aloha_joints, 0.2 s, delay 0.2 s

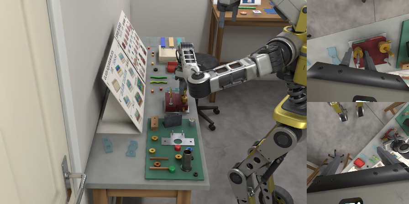R joints 132 7 -91 84 -49 98 -101, 339 36 363, 0 0 -100, 0 100 0, 110. L joints 65 56 -68 109 77 -96 61, 418 253 67, 0 0 -100, -19 98 0, 33. Torso joints 417. Camera -366 1484 889, 53 -67 -52, -78 -62 1
[1.136, 0.980, -1.181, 1.905, 1.352, -1.671, 1.060, 0.30, 2.306, 0.126, -1.596, 1.469, -0.849, 1.702, -1.758, 1.00, 0.417]

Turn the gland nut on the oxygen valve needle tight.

[1.101, 0.971, -1.131, 1.904, 1.340, -1.696, 1.935, 0.30, 2.306, 0.126, -1.596, 1.468, -0.849, 1.703, -1.758, 1.00, 0.417]
